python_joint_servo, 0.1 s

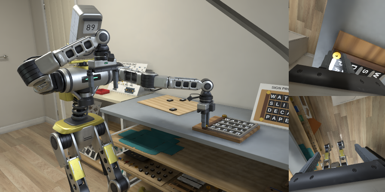R joints 109 33 -74 100 -68 113 -106, 386 -120 307, 0 0 -100, 0 -100 0, 110. L joints 87 -8 94 49 -90 -85 147, 577 370 50, 0 0 -100, -13 99 0, 32. Torso joints 392. Base. Camera 1221 -723 519, -69 69 -24, 71 70 -4
right.servo_j([1.911, 0.571, -1.286, 1.737, -1.183, 1.966, -1.854])
right.gripper.move(0.110)
left.servo_j([1.512, -0.145, 1.640, 0.853, -1.575, -1.477, 2.566])
left.gripper.move(0.032)
torso.move(0.392)
base.move(0.000, 0.000, 0.000)

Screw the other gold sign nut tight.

left.servo_j([1.509, -0.145, 1.632, 0.852, -1.569, -1.481, 2.401])
left.gripper.move(0.013)
